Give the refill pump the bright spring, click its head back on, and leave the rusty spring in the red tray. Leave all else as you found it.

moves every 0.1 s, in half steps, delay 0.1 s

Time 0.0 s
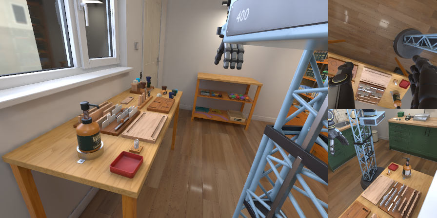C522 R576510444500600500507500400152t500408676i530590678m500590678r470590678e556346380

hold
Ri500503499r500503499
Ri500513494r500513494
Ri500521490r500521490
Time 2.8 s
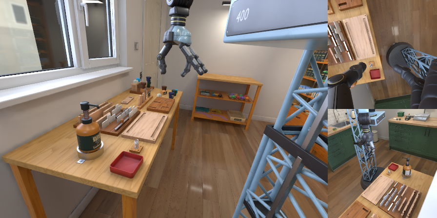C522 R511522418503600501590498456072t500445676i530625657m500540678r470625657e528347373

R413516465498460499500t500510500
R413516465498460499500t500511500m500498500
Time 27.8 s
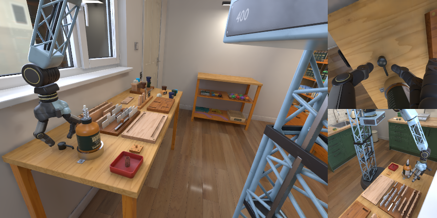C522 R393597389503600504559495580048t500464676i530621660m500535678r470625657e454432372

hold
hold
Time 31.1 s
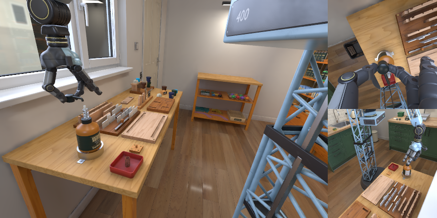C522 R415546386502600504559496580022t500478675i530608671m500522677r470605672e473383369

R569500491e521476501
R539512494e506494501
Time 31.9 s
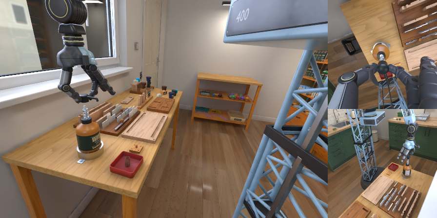C522 R427546385503600504559495580022t500478675i530608671m500522677r470605672e479375368

R499518497
R498520499
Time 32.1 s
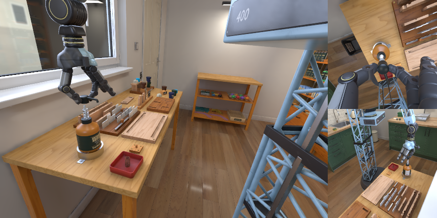C522 R427547384503600504559495580022t500478675i530608671m500522677r470605672e478376368

R500518500
R501516498
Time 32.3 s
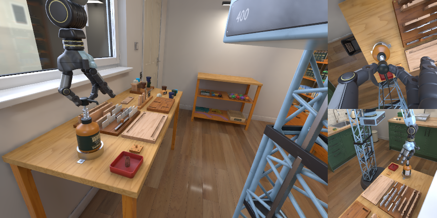C522 R427549384503600504559495580022t500478675i530608671m500522677r470605672e477378369

R501510498
R502506501
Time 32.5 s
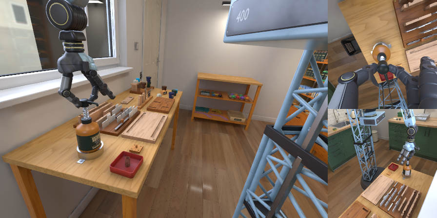C522 R427551384503600504559496580021t500478675i530608671m500522677r470605672e476379369

hold
hold
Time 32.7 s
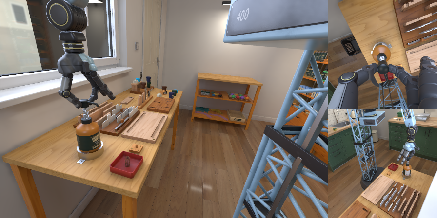C522 R427551384502600504559496580021t500478675i530608671m500522677r470605672e476379369

R502512501
R502522501
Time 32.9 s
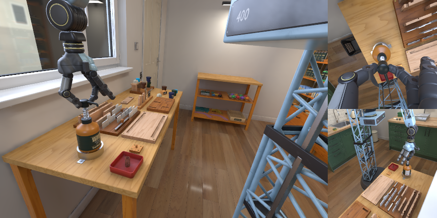C522 R427551384502600504559496580021t500478675i530608671m500522677r470605672e476379369

R503528499
R503528499
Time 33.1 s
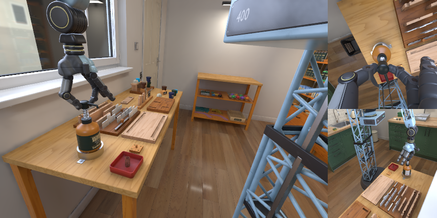C522 R427553384502600504559496580021t500478674i530608671m500522677r470605672e475380369

R502526501
hold
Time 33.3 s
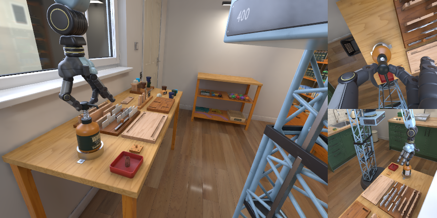C522 R427554384502600504559495580021t500478674i530608671m500522676r470605672e474381369

hold
R504514500
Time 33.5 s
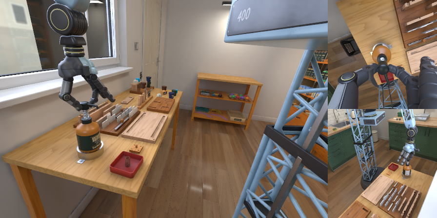C522 R427554384502600504559495580020t500478674i530608671m500522676r470605672e474381368

R504506500
R503502499
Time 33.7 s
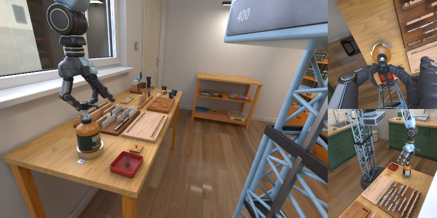C522 R427554384502600504559495580021t500478674i530608671m500522676r470605672e474381368

R503498499
R503496499
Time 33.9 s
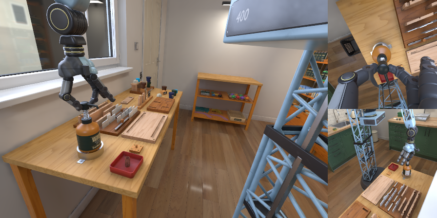C522 R427554384503600504559495580021t500478674i530608671m500522676r470605672e474381368

Re505500508
hold
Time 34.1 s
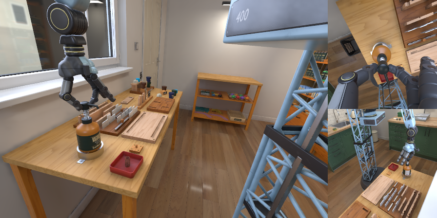C522 R427554384503600504559495580021t500478674i530608671m500522677r470605672e474381368

hold
hold
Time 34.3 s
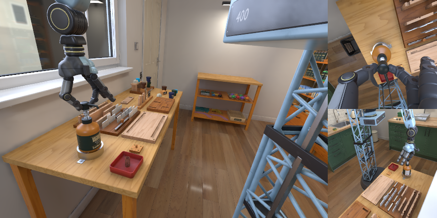C522 R427554384503600504559496580021t500478674i530608671m500522677r470606672e475381369

R500500500t500523490m500465483r500502499
Rt500508497m500487496r500501500
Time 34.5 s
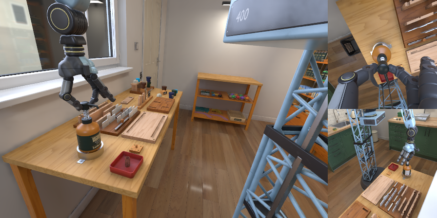C522 R427554384503600504559495580021t500478674i530608671m500522677r470606672e475381369

Rt500499500m500500501
R502502501
Rm500500499
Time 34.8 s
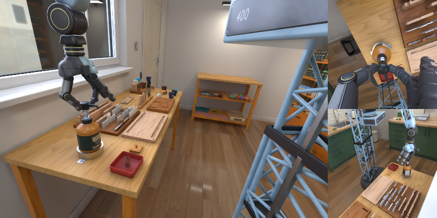C522 R427553384503600504559495580024t500477675i530608671m500523677r470606672e475381369

Rt500500499m500500499
Rt500498500m500502499
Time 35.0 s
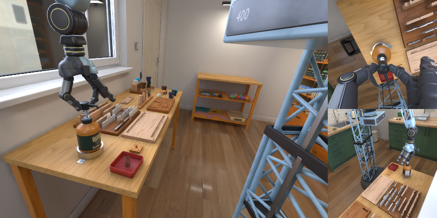C522 R427554384503600504559495580025t500475675i530608671m500524678r470605672e475381369

R500500500t500492500i500506496m500507500r500507495
Rt500486501i500507495m500512501
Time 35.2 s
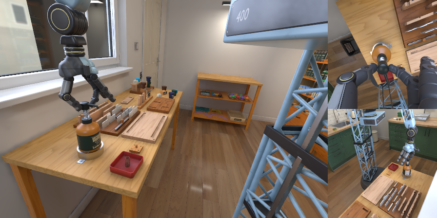C522 R427554384503600504559495580030t500473675i530608670m500526677r470606672e475381369

R500496500t500484501m500513501r500513490
R500482500t500486501i500511491m500513501r500511492
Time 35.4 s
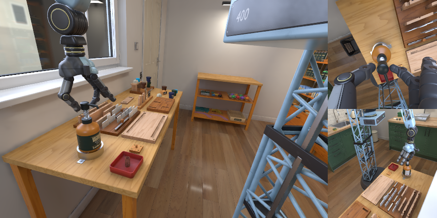C522 R427554385503600504559495580046t500465675i530613667m500534678r470608670e475381369

R500462500t500487500m500512500
R501438498t500488500i500509493m500512500r500513489
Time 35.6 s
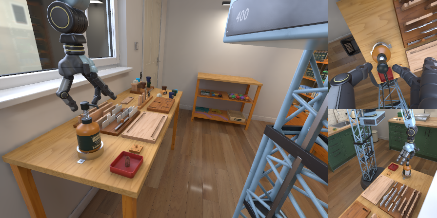C522 R427550385503600504559495580060t500457676i530617664m500541678r470615665e477378369

R501420498t500490500i500509492m500509500r500509492
R498408499i500505496m500506500r500505496e550440491
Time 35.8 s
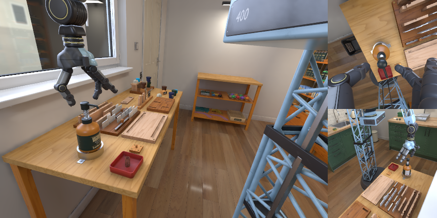C522 R427542384502600504559495580073t500451676i530621660m500548678r470619662e480373367

R498404499i500503497r500505496e553442490
R502420501i500501499e544454490
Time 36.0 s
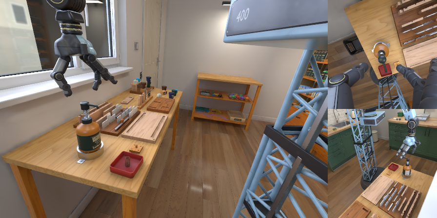C522 R427535384502600504559495580078t500449676i530624658m500550678r470620661e483369366

R500444500r500503497e530468493
R500474500i500501499
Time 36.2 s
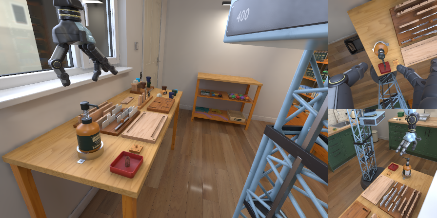C522 R427527384502600504559495580079t500448676i530624658m500550678r470622659e488364365

R499492502r500503497
Rr500504496
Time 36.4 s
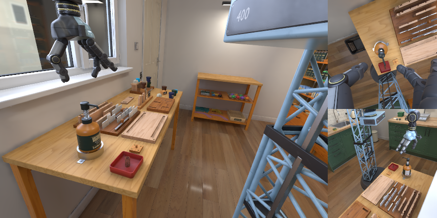C522 R427525384502600504559495580079t500448676i530624657m500550678r470621660e490362365

hold
hold
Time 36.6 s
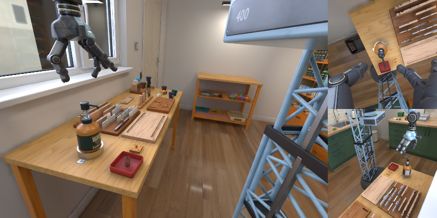C522 R427525384503600504559495580079t500448676i530624657m500550678r470622660e490362365

hold
Rr500503497
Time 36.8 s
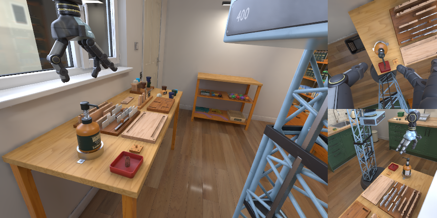C522 R427525384503600504559495580079t500448676i530625657m500550678r470622660e490362365

hold
hold
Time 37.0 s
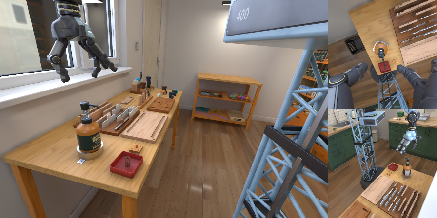C522 R427525384503600504559495580079t500448676i530625657m500550678r470621660e490362365

hold
Rr500503497
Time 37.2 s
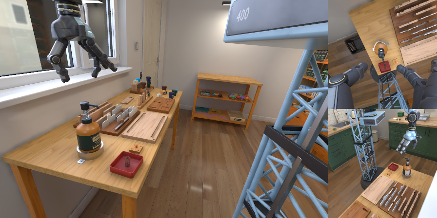C522 R427525384503600504559495580079t500448676i530625657m500550678r470621660e490362365

hold
hold
Rr500503497
hold
Rr500503497
Rr500503497
Rr500503497
Rr500507494
hold
Rr500507494
done
